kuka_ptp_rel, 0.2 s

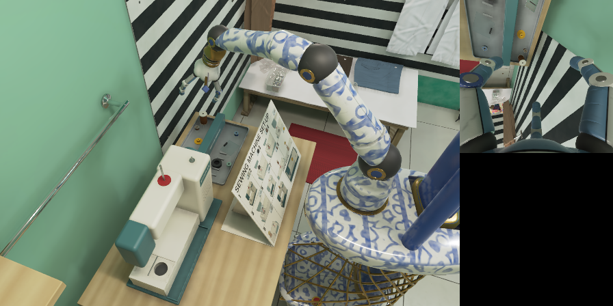R joints 16 37 -18 72 15 52 -12, 629 -292 301, 34 -17 -93, 85 -37 38, 118, tips 0 -67 147, 58 34 147, -57 33 147. Torso joints 582. Base. Camera 391 650 1102, 9 -63 -77, -99 -13 -1

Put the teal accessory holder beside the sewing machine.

PTP_REL {A1 0.86, A2 -0.40, A3 1.84, A4 7.36, A5 0.93, A6 -9.09, A7 -4.17}
GRIP(101.7)
SET_thumb({thumb_x 0.0, thumb_y 3.4, thumb_z 0.1})
SET_index({index_x -5.2, index_y -3.9, index_z 0.0})
SET_middle({middle_x 5.7, middle_y -3.4, middle_z -0.1})
